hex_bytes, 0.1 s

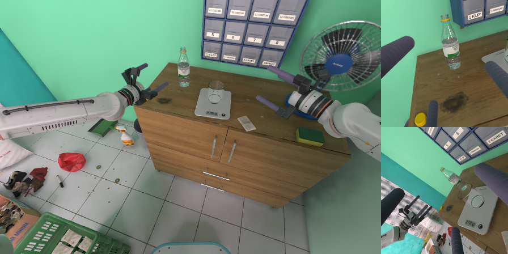R 281 337 501, -59 3 81, 81 6 59, 116. L -165 419 634, 46 14 88, 89 -1 -46, 116. Camera 584, 0 76 65, 100 0 0

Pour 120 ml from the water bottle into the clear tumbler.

8057F18237F27FE8020007CA82D8D48377EE7FC000
